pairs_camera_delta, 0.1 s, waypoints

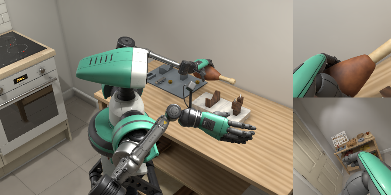R 303 80 1261, 83 2 55, 50 39 -77, 96, tips 15 -12 123, 21 106 124, 4 106 125, -13 107 122, -28 104 102. L 346 -138 2184, 40 49 77, -57 80 -21, 80, tips 15 1 126, 21 -93 127, 4 -96 126, -12 -97 122, -27 -98 106. Base. Camera 1325, -6 -83 -56

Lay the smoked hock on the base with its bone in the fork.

R: position x=-1 y=+1 z=-1 rotation rx=+0.1 ry=+0.0 rz=+0.0 | L: position x=+38 y=+34 z=-58 rotation rx=+0.0 ry=+0.7 rz=+0.4 grip=-16 thumb thumb_x=-1 thumb_y=-27 thumb_z=+0 index index_x=+0 index_y=+10 index_z=+1 middle middle_x=-1 middle_y=+7 middle_z=+0 ring ring_x=+1 ring_y=+6 ring_z=+0 little little_x=+0 little_y=+1 little_z=+0 | base forward=+0 left=+0 turn_left=+0.0
